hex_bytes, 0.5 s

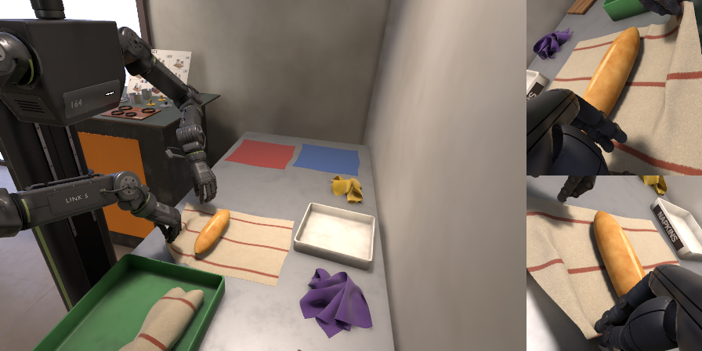R -243 528 626, -7 100 2, 92 6 38, 0, tips 11 36 105, 20 41 105, 5 43 107, -11 38 102, -23 40 92. L -193 528 819, -8 100 2, -61 -6 79, 30, tips 12 -17 105, 19 -60 109, 3 -60 107, -11 -62 103, -25 -63 94. Base. Camera 1383, 1 48 88, 100 -3 0

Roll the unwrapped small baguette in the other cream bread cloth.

8387D38797A87BD7C7FFF80080080080080080080080080080080080080080080087386586685E7D18035AF8008008008008008008067F47FA8057DE7FC8047E67F9800800800
